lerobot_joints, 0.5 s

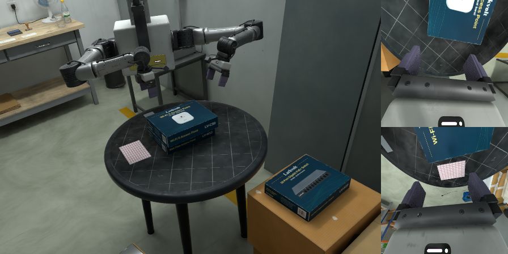R joints 93 19 -81 109 95 -98 -21, 434 -6 1026, 1 1 -100, 93 36 2, 94. L joints 109 82 -102 127 106 -71 -24, 402 325 1014, 17 -39 -90, -92 -39 0, 94. Torso joints 265. Base. Camera 1884 61 1724, -84 6 -54, 14 99 -9
{"right_j1.pos": 93.1, "right_j2.pos": 19.5, "right_j3.pos": -81.1, "right_j4.pos": 109.2, "right_j5.pos": 95.4, "right_j6.pos": -97.7, "right_j7.pos": -20.6, "right_grip.pos": 100, "left_j1.pos": 109.5, "left_j2.pos": 81.7, "left_j3.pos": -102.3, "left_j4.pos": 126.8, "left_j5.pos": 106.3, "left_j6.pos": -70.6, "left_j7.pos": -23.6, "left_grip.pos": 100, "t1.pos": 265.2, "forward.pos": 0.0, "left.pos": 0.0, "turn_left.pos": 0.0}

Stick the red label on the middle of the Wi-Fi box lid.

{"done": true}
